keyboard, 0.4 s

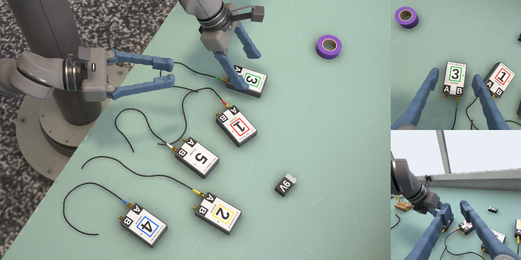R -51 878 549, 99 9 8, 8 0 -100, 19. L 122 1015 647, 46 87 -17, -35 0 -94, 74. Camera 1081, 0 90 44, 100 -1 0

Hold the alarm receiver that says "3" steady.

L> d6 f33 s2
